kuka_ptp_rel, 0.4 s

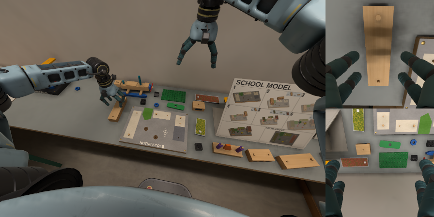R joints 116 3 -105 47 -62 98 132, 563 -41 330, 0 0 -100, 0 100 0, 112, tips 19 -66 131, 19 66 131, -19 66 131, -19 -66 131. L joints 100 61 -118 92 -85 72 -60, 491 350 79, -1 0 -100, 2 -100 0, 59, tips 19 38 131, 19 -37 131, -19 -37 131, -19 38 131. Torso joints 654. Base. Camera 127 15 585, 58 10 -81, 17 -98 0

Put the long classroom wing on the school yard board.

R: PTP_REL {A1 -0.06, A2 -0.13, A3 -0.02, A4 -0.25, A5 -0.01, A6 0.04, A7 -0.11}
L: PTP_REL {A1 0.07, A2 -0.16, A3 -0.11, A4 0.22, A5 -0.57, A6 0.04, A7 0.53}
L: GRIP(62.6)
L: SET_thumb({thumb_x 0.0, thumb_y -0.1, thumb_z 0.0})
L: SET_index({index_x 0.0, index_y -0.3, index_z 0.1})
L: SET_middle({middle_x 0.0, middle_y -0.3, middle_z 0.1})
L: SET_ring({ring_x 0.0, ring_y -0.1, ring_z 0.1})
